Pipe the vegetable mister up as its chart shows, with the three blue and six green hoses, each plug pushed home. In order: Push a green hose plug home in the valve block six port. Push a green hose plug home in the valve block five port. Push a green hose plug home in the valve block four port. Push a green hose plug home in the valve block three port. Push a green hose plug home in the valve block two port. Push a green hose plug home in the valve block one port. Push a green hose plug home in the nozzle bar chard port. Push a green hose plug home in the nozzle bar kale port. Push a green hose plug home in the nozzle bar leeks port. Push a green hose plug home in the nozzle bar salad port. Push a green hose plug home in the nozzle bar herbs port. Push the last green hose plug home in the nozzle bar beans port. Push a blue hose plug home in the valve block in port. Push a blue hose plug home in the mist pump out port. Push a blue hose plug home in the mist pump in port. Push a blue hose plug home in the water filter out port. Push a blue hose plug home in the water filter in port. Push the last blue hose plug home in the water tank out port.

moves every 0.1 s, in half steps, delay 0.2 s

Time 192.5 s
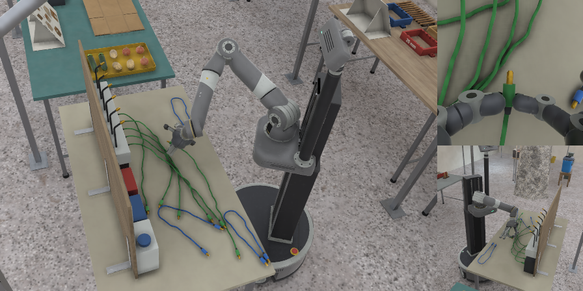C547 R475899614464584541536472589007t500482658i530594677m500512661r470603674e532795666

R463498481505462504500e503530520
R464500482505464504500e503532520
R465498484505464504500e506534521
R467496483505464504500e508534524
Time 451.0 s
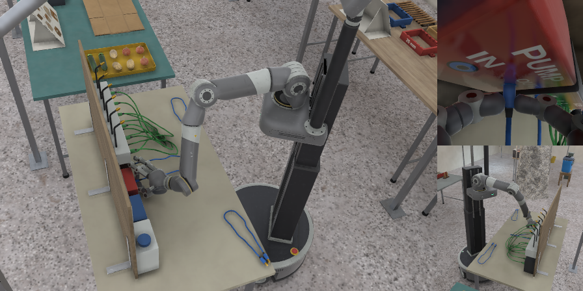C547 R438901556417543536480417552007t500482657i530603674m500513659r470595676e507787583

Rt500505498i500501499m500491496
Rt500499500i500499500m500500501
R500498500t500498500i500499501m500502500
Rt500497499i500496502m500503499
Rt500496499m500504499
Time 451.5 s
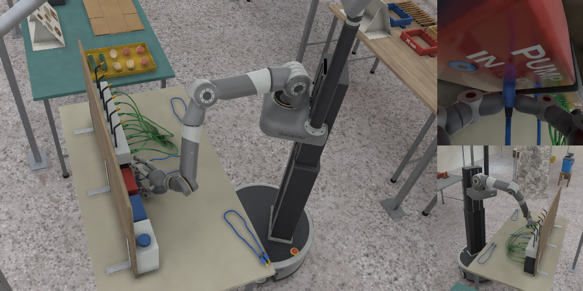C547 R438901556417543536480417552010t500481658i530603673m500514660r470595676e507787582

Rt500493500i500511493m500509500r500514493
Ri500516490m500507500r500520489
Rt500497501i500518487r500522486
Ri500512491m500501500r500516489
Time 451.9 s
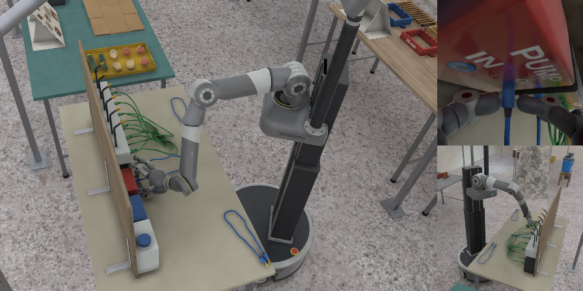C547 R438901556417543536480417552019t500477657i530602673m500519660r470598675e507787582

Ri500509492r500511492
Rt500501500i500507493r500506495
hold
Rr500503497
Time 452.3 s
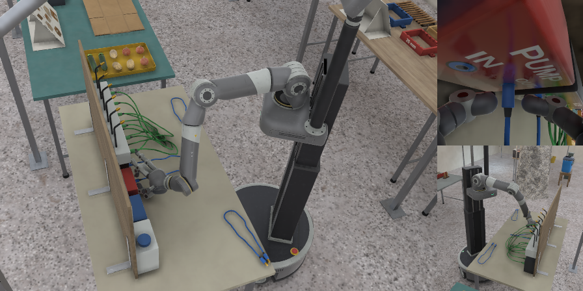C547 R438901556417543536480417552026t500473658i530621661m500523660r470623659e507787582

Ri500502499
R506498501
R514496502
R524492499495502496500i500506495e493484513
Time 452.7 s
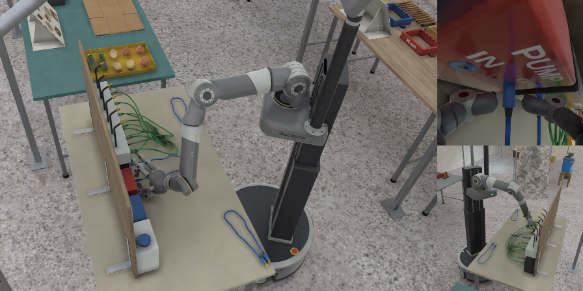C547 R438901556417543536480417552026t500474658i530621660m500523660r470622660e507787582

R532486493487504493500
R530482487479504489500
R531482478475506484500i500500499
R530482467472506483500i500499501
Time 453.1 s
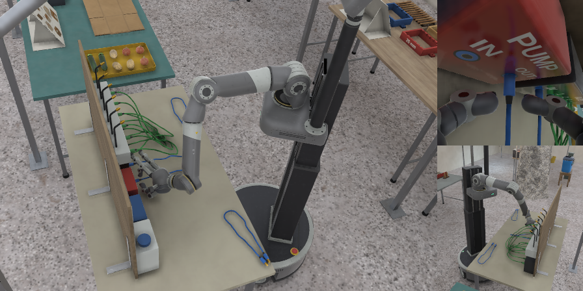C547 R443899556419547535478420557026t500474658i530625657m500523660r470622659e506784585

R533486454471506482500i500499501
R536490442470504480500e498474527
R539492432469502483500e498482524
R543494434471500485500e497492520
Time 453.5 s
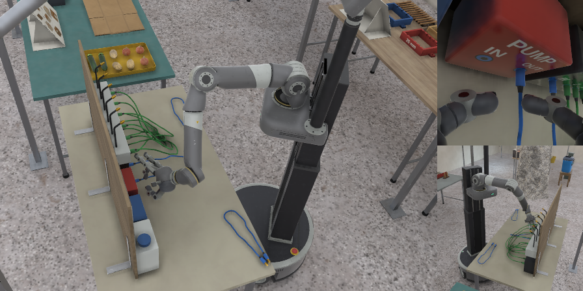C547 R450896548427563527472437573026t500474658i530626656m500523660r470622659e505775591

R548494438475496484500t500496500m500505500
R561496448485486487500t500491500m500509500
R573498457493474490500e500490510
R582500462497468492500e500492507
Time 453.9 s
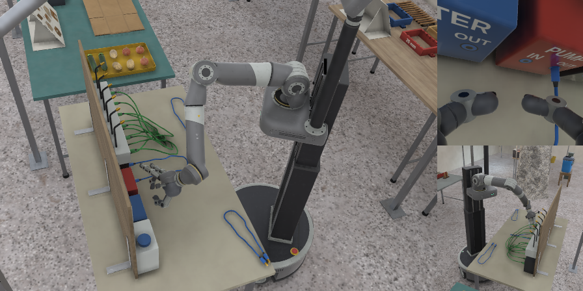C547 R460895534436576512466458584027t500474658i530625656m500524660r470622659e505772595

R584500466501466494500e501492502
R587500466502464496500e502494493
R587500466504464495500e503494490
R588500468504466495500e503496485
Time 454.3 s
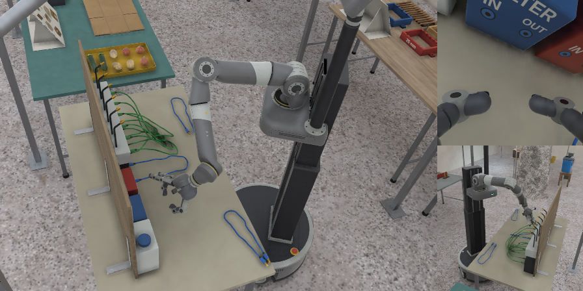C547 R478894524440580496446462575043t500466657i530625657m500532660r470622659e505769595

R588500468504466495500e504498482
R588500468505464496500e504500479
R590500466505464496500e505500476
R590500466503464498500e505502474
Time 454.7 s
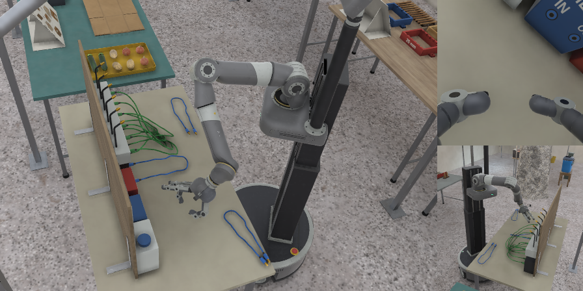C547 R497894517445582483426462556044t500465658i530625657m500532660r470622659e506768592

R589500465503464498500e507502470
R587500466505464496500e510502464
R587500466505464496500e510500464
R590502466505466496500e511506461
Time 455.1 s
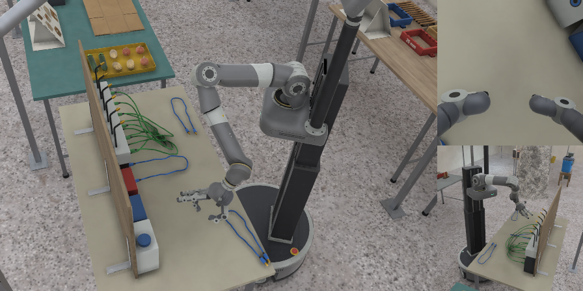C547 R517895509453583472413462532044t500465658i530625657m500532660r470622659e507769586

R590506466504466499500
R587510466504464499500
R587512466504464499500e520512450
R584512468504466499500e521516451
